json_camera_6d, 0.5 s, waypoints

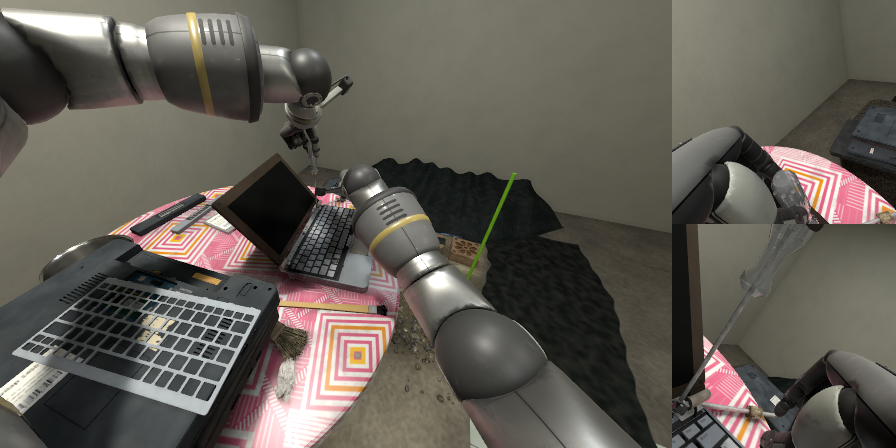R 18 -81 624, -12 46 88, 4 -88 47, 7, tips 13 25 105, 13 53 106, 6 37 62, -8 34 55, -18 33 50. L -58 -173 530, 24 56 79, 68 49 -55, 7, tips 13 -25 104, 13 -51 105, 5 -38 52, -9 -36 47, -18 -35 43. Camera 385, 0 -79 -61
{"right": {"position": [0.018, -0.081, 0.624], "rotation": [-0.992, -0.089, -0.091, 0.036, -0.883, 0.468], "gripper": 0.007, "thumb": [0.013, 0.025, 0.105], "index": [0.013, 0.053, 0.106], "middle": [0.006, 0.037, 0.062], "ring": [-0.008, 0.034, 0.055], "little": [-0.018, 0.033, 0.050]}, "left": {"position": [-0.058, -0.173, 0.530], "rotation": [0.696, -0.667, 0.265, 0.678, 0.489, -0.549], "gripper": 0.007, "thumb": [0.013, -0.025, 0.104], "index": [0.013, -0.051, 0.105], "middle": [0.005, -0.038, 0.052], "ring": [-0.009, -0.036, 0.047], "little": [-0.018, -0.035, 0.043]}}

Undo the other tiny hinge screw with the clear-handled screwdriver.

{"right": {"position": [0.019, -0.081, 0.624], "rotation": [-0.992, -0.089, -0.091, 0.036, -0.883, 0.468], "gripper": 0.007, "thumb": [0.013, 0.026, 0.104], "index": [0.013, 0.053, 0.106], "middle": [0.006, 0.037, 0.062], "ring": [-0.008, 0.034, 0.055], "little": [-0.018, 0.033, 0.050]}, "left": {"position": [-0.058, -0.172, 0.531], "rotation": [0.695, -0.668, 0.266, 0.679, 0.487, -0.550], "gripper": 0.000, "thumb": [0.013, -0.037, 0.101], "index": [0.015, -0.038, 0.101], "middle": [0.005, -0.038, 0.052], "ring": [-0.009, -0.035, 0.047], "little": [-0.018, -0.034, 0.044]}}
